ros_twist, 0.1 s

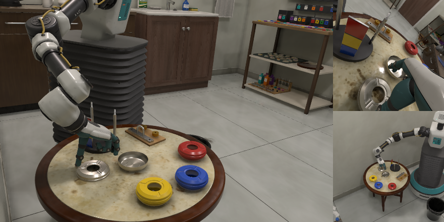R 343 -597 557, 2 2 -100, 51 86 3, 96, tips 15 -12 123, 24 106 124, 6 106 126, -10 41 64, -21 39 59. Base. Camera 769 -1250 1030, -29 88 -38, 94 34 6

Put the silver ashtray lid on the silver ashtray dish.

twist: {linear: {x: -0.027, y: -0.021, z: -0.002}, angular: {x: -0.01, y: -0.01, z: 0.04}}
gripper: {position: 0.096}
thumb: {thumb_x: 0.000, thumb_y: 0.000, thumb_z: 0.000}
index: {index_x: 0.000, index_y: 0.000, index_z: 0.000}
middle: {middle_x: 0.000, middle_y: 0.000, middle_z: 0.000}
ring: {ring_x: 0.000, ring_y: -0.001, ring_z: 0.010}
little: {little_x: 0.000, little_y: 0.000, little_z: 0.000}
cmd_vel: {linear: {x: 0.000, y: 0.000}, angular: {z: 0.00}}
